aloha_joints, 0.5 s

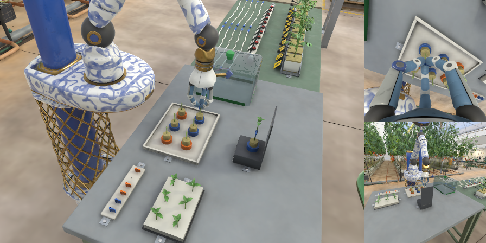R joints -24 25 -19 123 14 34 80, 435 50 89, 0 0 -100, 9 -100 0, 3, tips 0 -9 146, 8 5 146, -9 5 146. Torso joints 589. Base. Camera 726 -745 719, -32 69 -65, 90 43 3
[-0.424, 0.444, -0.335, 2.140, 0.249, 0.596, 1.389, 0.02, 0.000, -0.009, 0.146, 0.008, 0.005, 0.146, -0.009, 0.005, 0.146, 0.589, 0.000, 0.000, 0.000]

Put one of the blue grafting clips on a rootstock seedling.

[-0.417, 0.462, -0.327, 2.140, 0.259, 0.580, 1.381, 0.00, 0.000, -0.006, 0.144, 0.003, 0.002, 0.143, -0.002, 0.003, 0.143, 0.589, 0.000, 0.000, 0.000]
